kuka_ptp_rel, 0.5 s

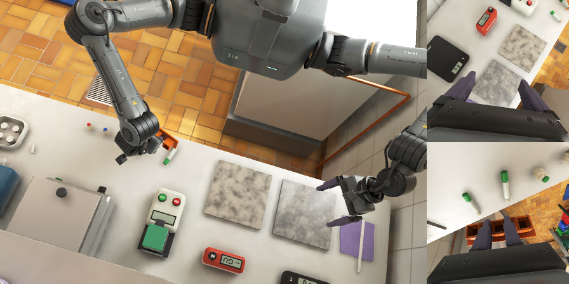R joints 123 37 -133 104 -73 48 -14, 392 -243 975, -48 11 -87, -32 -94 5, 28. L joints -18 127 23 110 -44 39 -100, 492 310 1116, 23 -40 -89, -91 -40 -6, 94. Torso joints 519. Base. Camera 799 -55 2036, -39 0 -92, -27 96 12

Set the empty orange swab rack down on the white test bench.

R: PTP_REL {A1 4.27, A2 3.72, A3 1.72, A4 7.63, A5 2.10, A6 -18.51, A7 9.48}
R: GRIP(0.0)
